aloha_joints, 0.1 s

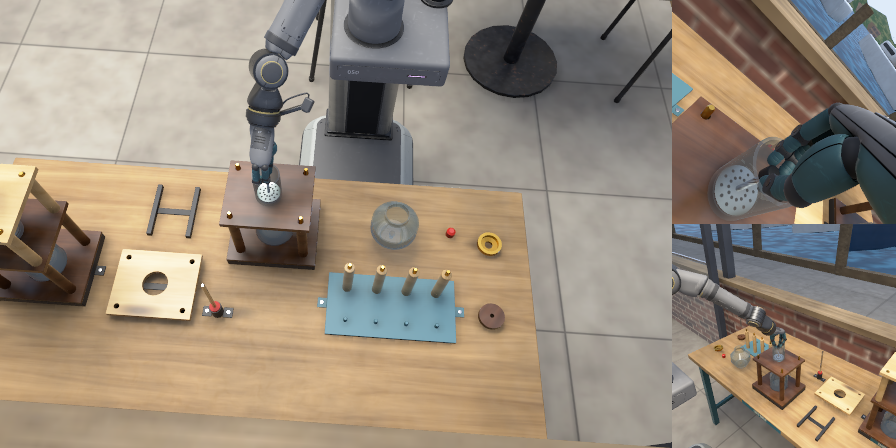R joints 19 26 -12 102 53 22 -63, 531 -207 275, 4 0 -100, 98 -17 4, 9, tips 13 26 105, 17 50 106, 3 46 105. Torso joints 578. Base. Camera 1095 -57 1206, -45 0 -90, -6 100 3
[0.332, 0.455, -0.218, 1.782, 0.919, 0.388, -1.098, 0.11, 0.013, 0.026, 0.105, 0.017, 0.050, 0.106, 0.003, 0.046, 0.105, 0.578, 0.000, 0.000, 0.000]

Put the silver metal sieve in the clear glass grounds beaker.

[0.294, 0.426, -0.264, 1.765, 0.857, 0.430, -1.024, 0.21, 0.013, 0.023, 0.104, 0.017, 0.051, 0.106, 0.003, 0.052, 0.105, 0.578, 0.000, 0.000, 0.000]
